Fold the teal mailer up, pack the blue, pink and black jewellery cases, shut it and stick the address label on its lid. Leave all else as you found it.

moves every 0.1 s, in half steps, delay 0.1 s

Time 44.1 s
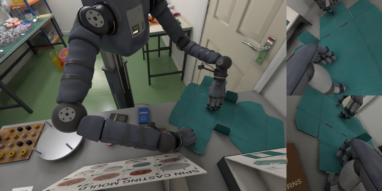C546 R534660323516599502578487561027t516518606i516576607m506543574r490541566l479539559e440581309 L580655376501600499538500593063t515493625i521415626m504415625r488413622l472412609e558610468

R512496509 Lt499497500i500501500m500501500
R511488507 Lt500492500i500503500m500502500
R511482507 Lt500488500i500504500m500502500
R511484507 Lt500490500i500503500
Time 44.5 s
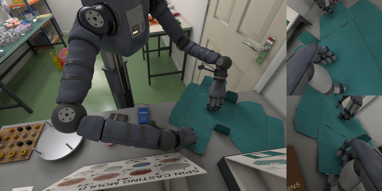C546 R534659323516599502578487561029t515516607i516576607m506543574r490541566l479539559e439581309 L580655376501600499538500593063t516494625i521416625m504415625r488413622l472412609e558610468

R509492505t502503499 Lt500491500i500502500m500501500
Lt500493500
Lt499494500i500501500
Rt502503498 Lt499495500m500500501
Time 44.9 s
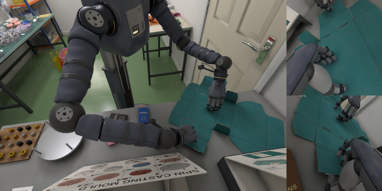C546 R535656323516599502578486561028t516516607i516576607m506543574r490541566l479539559e439579308 L580655376501600499538500593063t516494625i521416625m504415625r488413622l472412609e558610468

R509498505t502504498 Lt499497500i500499500
R510488510 Lm500499500
R513480513t501503499
R514478515 Lt499497500
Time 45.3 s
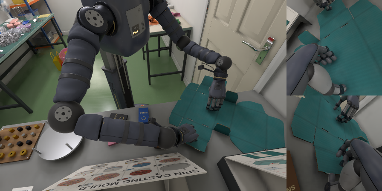C546 R535654324516599502578486561027t516518606i516576607m506543574r490541566l479539559e439579308 L580656376501600499538500593064t516494624i521416625m504415625r488413622l472412609e558610468

R515480516
R516482518e508486494
R516482518
R518484519
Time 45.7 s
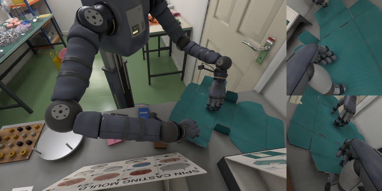C546 R536649326516599502578486561026t516518606i516576607m506543574r490541566l479539559e439576307 L581656376501600499538500593064t516494624i521416625m504415625r488413622l472412609e558610468

R518486519
R518488519
R519490521
R519492521t501500500
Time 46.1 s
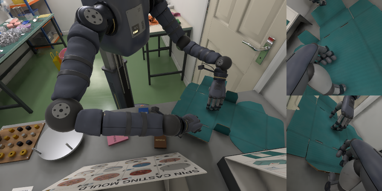C546 R539645330516599502578486561025t517520606i516576607m506543574r490541566l479539559e440574306 L581656376501600499538500593064t516494624i521415625m504415625r488413622l472412609e558610468

R518494519
R519494521t500499500
R512490516
R497482500502504503500t500499500
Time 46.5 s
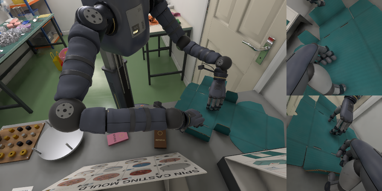C546 R542643335516599502578486561026t517519606i516576607m506543574r490541566l479539559e443575306 L581656376501600499538500593064t516494624i521415625m504415625r488413622l472412609e558610468

R488476497505514506500
R491480525506524508500t500499501
R496490554506530511500
R501500576505534509500
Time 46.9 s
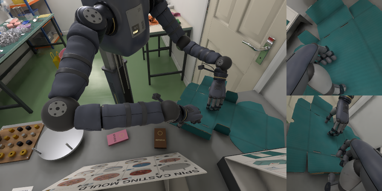C546 R539638338512599503586488550027t516518607i516576607m506543574r490541566l479539559e440572305 L581656376501600499538500593064t516494624i521416625m504415625r488413622l472412609e558610468

R503510589504536505500
R503518594503536500500
R503522592500536500500 Lt499498501
R504522586499536498500
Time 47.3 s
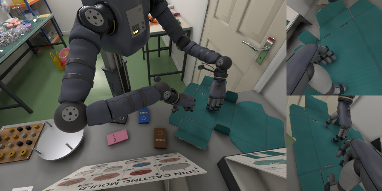C546 R538640358509600503596490526027t516518607i516576607m506543574r490541566l479539559e442580308 L581656376501600499538500593064t516494624i521415625m504415625r488413622l472412609e558610468

R505524575499538498500
R506530559500538497500
R507536545499536496500
R505540532499536496500
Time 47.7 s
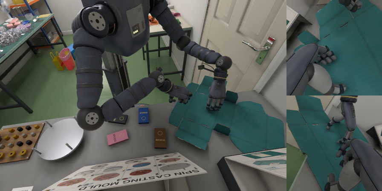C546 R538646374512599500599488498027t516518607i516576607m506543574r490541566l479539559e446599321 L581655376501600500538500593064t516493624i521415625m504415625r488413622l472412609e558610468

R504542522499534496500
R506542518499530496500
R507538512499522498500
R505530503499512498500
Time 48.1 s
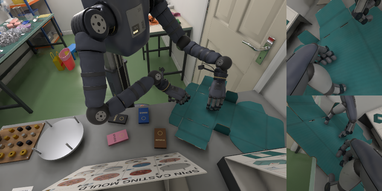C546 R538654379515599497595485474027t517518607i516576607m506543574r490541566l479539559e445612334 L581655376501600500538500593064t516494624i521415625m504415625r488413622l472412609e558610467

R504526499e501504504
R506524498e503500498
R505520496
hold
